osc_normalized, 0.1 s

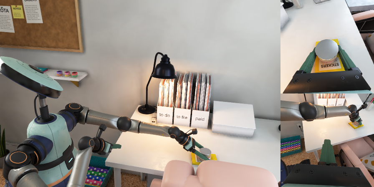R 369 79 167, 33 78 -53, 92 -38 1, 0. L 805 299 32, 81 8 -57, 9 -100 -1, 65. Camera 726 -875 892, -23 89 -40, 97 25 0

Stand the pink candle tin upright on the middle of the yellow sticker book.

[0.000, 0.000, 0.000, 0.000, 0.000, 0.000, 1.00, 0.000, 0.000, 0.000, 0.000, 0.000, 0.000, -1.00]
